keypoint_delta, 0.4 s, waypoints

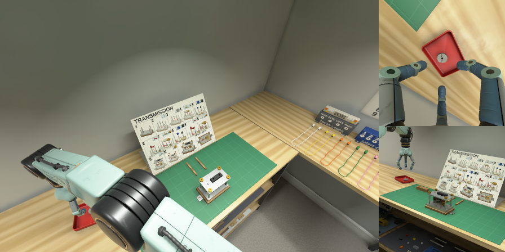R -405 623 280, -1 100 2, -62 1 -78, 67, tips 0 -42 144, 36 21 143, -36 21 143. Base. Camera 724, 0 66 75, 100 0 0

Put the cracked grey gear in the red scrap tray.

done
